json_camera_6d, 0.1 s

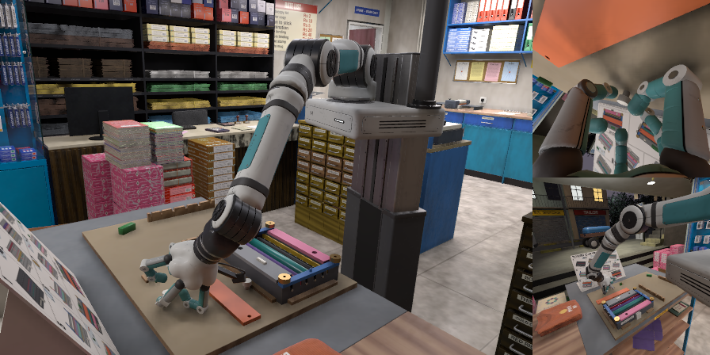R -202 232 801, -60 63 49, -63 0 -78, 33, tips 0 -22 145, 25 -8 109, 15 20 147, -16 22 109, -26 -8 109. Base. Camera 485, 2 -96 -27
{"arm": {"position": [-0.202, 0.232, 0.801], "rotation": [0.492, 0.776, -0.395, -0.627, 0.001, -0.779], "gripper": 0.033, "thumb": [0.000, -0.022, 0.145], "index": [0.025, -0.008, 0.109], "middle": [0.015, 0.020, 0.147], "ring": [-0.016, 0.022, 0.109], "little": [-0.026, -0.008, 0.109]}, "base": [0.000, 0.000, 0.000]}

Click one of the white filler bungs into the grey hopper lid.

{"arm": {"position": [-0.203, 0.221, 0.798], "rotation": [0.492, 0.776, -0.395, -0.627, 0.000, -0.779], "gripper": 0.033, "thumb": [0.000, -0.022, 0.144], "index": [0.025, -0.008, 0.109], "middle": [0.015, 0.020, 0.147], "ring": [-0.016, 0.022, 0.109], "little": [-0.026, -0.009, 0.109]}, "base": [0.000, 0.000, 0.000]}
